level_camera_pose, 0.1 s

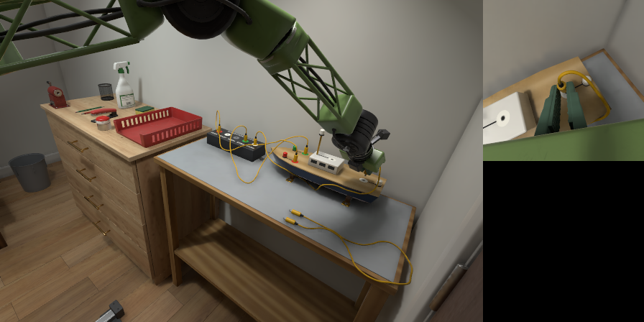R 430 386 684, 55 71 43, 62 0 -79, 12. Base. Camera 1345, 3 48 88, 100 -6 0
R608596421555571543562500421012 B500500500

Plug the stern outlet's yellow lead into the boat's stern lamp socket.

R608597421555571544562501421000
